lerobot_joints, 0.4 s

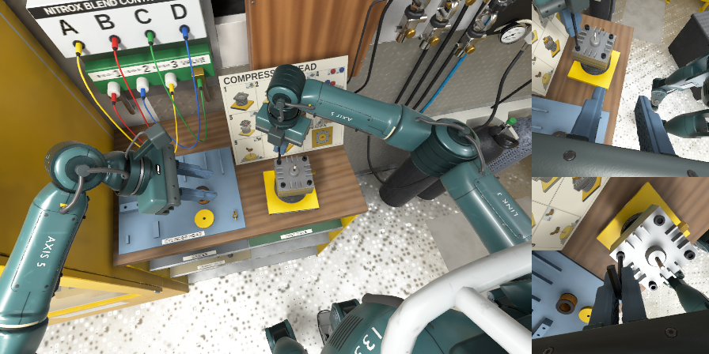R joints 89 -1 -80 58 -96 98 99, 529 41 206, -1 1 -100, -65 -76 0, 5. L joints 87 70 -68 104 -50 81 -53, 418 220 328, -1 -71 -71, -100 2 -1, 34. Torso joints 481. Base. Camera 190 168 807, 41 -11 -91, -26 -97 0
{"right_j1.pos": 88.9, "right_j2.pos": -0.9, "right_j3.pos": -79.8, "right_j4.pos": 58.3, "right_j5.pos": -95.6, "right_j6.pos": 98.1, "right_j7.pos": 99.0, "right_grip.pos": 5, "left_j1.pos": 86.5, "left_j2.pos": 69.5, "left_j3.pos": -67.6, "left_j4.pos": 104.0, "left_j5.pos": -50.1, "left_j6.pos": 81.4, "left_j7.pos": -52.9, "left_grip.pos": 31, "t1.pos": 481.4, "forward.pos": 0.0, "left.pos": 0.0, "turn_left.pos": 0.0}

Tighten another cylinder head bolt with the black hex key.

{"right_j1.pos": 89.7, "right_j2.pos": -1.5, "right_j3.pos": -81.2, "right_j4.pos": 57.1, "right_j5.pos": -94.1, "right_j6.pos": 97.9, "right_j7.pos": 48.7, "right_grip.pos": 0, "left_j1.pos": 86.5, "left_j2.pos": 69.5, "left_j3.pos": -67.6, "left_j4.pos": 104.0, "left_j5.pos": -50.1, "left_j6.pos": 81.4, "left_j7.pos": -53.0, "left_grip.pos": 31, "t1.pos": 481.4, "forward.pos": -0.2, "left.pos": 0.0, "turn_left.pos": 0.0}
